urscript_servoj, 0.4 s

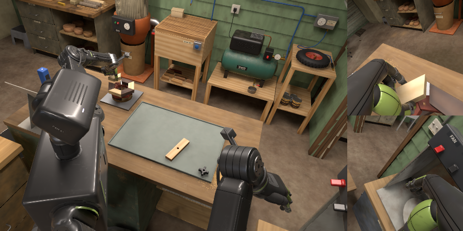R joints 114 46 -74 100 -98 98 -128, 490 -198 430, 0 0 -100, 100 0 0, 96, tips 15 -12 123, 21 106 124, 4 106 125, -13 107 122, -28 104 102. L joints 48 111 -90 69 74 -43 102, 123 858 121, 19 12 -97, 46 -89 -2, 19, tips 15 -23 124, 15 -69 125, 6 -45 62, -10 -42 56, -22 -41 51. Torso joints 472. Base. Camera 185 -458 991, 18 72 -67, 98 -19 7
servoj([1.9865, 0.8013, -1.2954, 1.7471, -1.7081, 1.7046, -2.2255]) # right
rq_move(0) # right
set_thumb([0.015, -0.012, 0.123]) # right
set_index([0.021, 0.106, 0.124]) # right
set_middle([0.004, 0.106, 0.125]) # right
set_ring([-0.013, 0.107, 0.122]) # right
set_little([-0.028, 0.104, 0.102]) # right
servoj([0.8381, 1.9382, -1.5729, 1.2021, 1.2923, -0.7438, 1.7730]) # left
rq_move(206) # left
set_thumb([0.015, -0.023, 0.124]) # left
set_index([0.015, -0.069, 0.125]) # left
set_middle([0.006, -0.045, 0.062]) # left
set_ring([-0.010, -0.042, 0.056]) # left
set_little([-0.022, -0.041, 0.051]) # left
set_torso([0.472])
set_base([0.000, 0.000, 0.0000])

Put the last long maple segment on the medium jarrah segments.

servoj([0.8353, 1.9314, -1.6014, 1.2134, 1.2723, -0.7156, 1.8184]) # left
rq_move(246) # left
set_thumb([0.017, -0.040, 0.120]) # left
set_index([0.018, -0.052, 0.121]) # left
set_ring([-0.011, -0.042, 0.056]) # left
set_little([-0.021, -0.041, 0.051]) # left
set_base([0.000, 0.000, -0.0003])
